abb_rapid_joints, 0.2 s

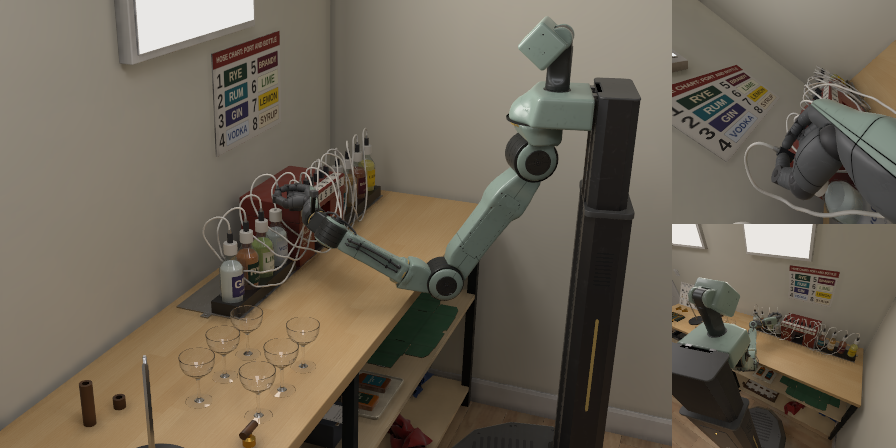R joints -16 27 95 -82 -68 147, 779 -27 254, 97 -25 6, -25 -97 7, 2, tips 23 41 129, 24 69 130, 8 54 76, -13 52 67. Torso joints 516. Base. Camera 155 2368 1125, 17 -91 -37, -98 -19 0
MoveAbsJ [-16.0,27.0,94.8,-82.1,-68.2,146.7], vmax, fine, tool0;
g_MoveTo 1.6;
Set_thumb [23.0,40.8,129.0];
Set_index [24.3,69.4,130.1];
Set_middle [8.3,53.7,75.8];
Set_ring [-13.4,51.9,66.6];
Set_torso [516.2];
Set_base [0.0,0.0,0.0];

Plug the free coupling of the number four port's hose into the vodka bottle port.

MoveAbsJ [-16.7,28.5,89.1,-85.4,-70.3,155.6], vmax, fine, tool0;
g_MoveTo 0.0;
Set_thumb [23.5,45.4,127.5];
Set_index [25.2,63.9,126.8];
Set_middle [8.3,53.5,75.8];
Set_ring [-13.4,51.9,67.6];
Set_base [0.1,0.0,0.0];
